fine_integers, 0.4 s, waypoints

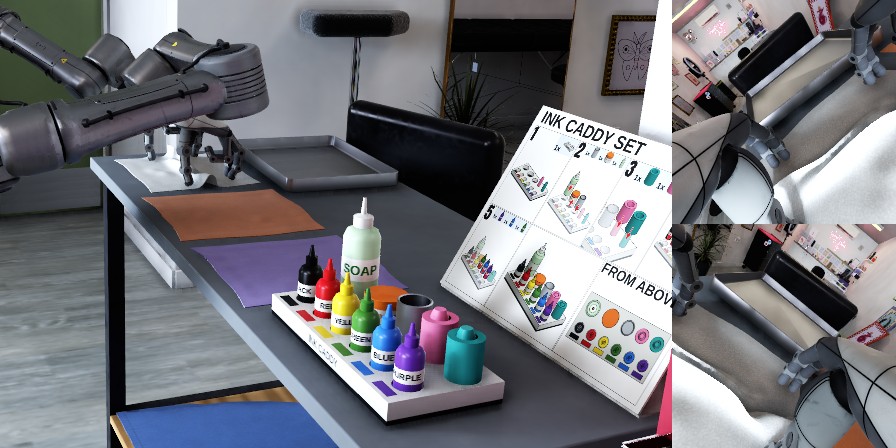R 617 62 20, 9 -1 -100, 99 -13 9, 69, tips 12 8 134, 26 93 136, 6 92 136, -11 43 71. L 636 247 20, 9 -1 -100, -97 23 -9, 69, tips 11 -7 134, 26 -93 135, 7 -93 135, -11 -43 71. Base. Camera -294 -1547 525, 58 76 -31, 81 -59 6
61723,6184,1984,23075,20305,971,6859,1156,778,13410,2577,9265,13554,647,9249,13578,-1067,4342,7096,63583,24680,1956,-19050,24139,-1057,6931,1147,-714,13397,2586,-9261,13518,687,-9270,13532,-1072,-4306,7141,0,0,0

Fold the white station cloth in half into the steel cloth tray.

62826,6019,1784,23011,20253,1091,5162,1328,1612,13422,2574,9275,13555,626,9275,13602,-1066,4346,7091,64500,24581,1740,-19023,24092,-1161,5244,1247,-1614,13397,2583,-9281,13518,683,-9209,13533,-1070,-4306,7152,6,23,1
